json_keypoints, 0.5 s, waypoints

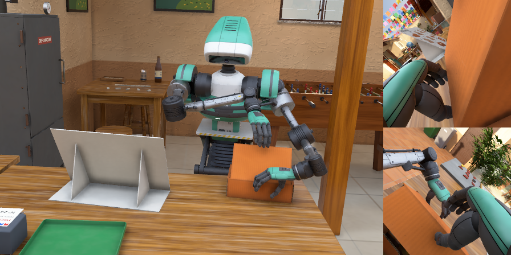R 436 202 978, 23 10 -97, 88 40 25, 54, tips 15 14 124, 21 82 126, 4 82 125, -13 82 122, -28 84 109. L 561 227 830, -4 -43 -90, -1 90 -43, 51, tips 15 -14 125, 21 -79 126, 4 -80 126, -13 -80 122, -27 -82 109. Base. Camera 2055 233 1461, -95 -19 -26, -21 98 4
{"right": {"points": [408.6, 190.2, 1093.8, 403.4, 187.3, 968.4, 468.6, 216.5, 986.7], "thumb": [15.1, 13.5, 123.9], "index": [21.0, 82.2, 125.6], "middle": [3.9, 82.4, 125.4], "ring": [-12.6, 82.3, 121.7], "little": [-28.0, 84.4, 109.0]}, "left": {"points": [565.2, 278.5, 938.3, 560.4, 258.9, 814.8, 560.8, 195.1, 845.2], "thumb": [15.0, -13.8, 124.7], "index": [21.3, -79.4, 125.6], "middle": [3.8, -79.7, 125.7], "ring": [-12.5, -80.0, 121.7], "little": [-27.4, -82.2, 109.0]}, "base": [0.0, 0.0, 0.000]}

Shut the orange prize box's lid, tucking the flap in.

{"right": {"points": [378.6, 187.9, 1065.2, 375.0, 186.3, 940.0, 439.1, 213.1, 958.4], "thumb": [15.1, 13.5, 124.9], "index": [21.0, 80.3, 125.6], "middle": [3.9, 80.4, 125.5], "ring": [-12.6, 81.3, 121.7], "little": [-28.0, 83.4, 109.0]}, "left": {"points": [565.4, 278.6, 938.2, 560.6, 259.2, 814.6, 561.0, 195.0, 845.2], "index": [21.3, -79.1, 125.6], "ring": [-12.5, -79.8, 121.7], "little": [-27.5, -82.3, 108.9]}, "base": [0.0, -0.1, 0.000]}
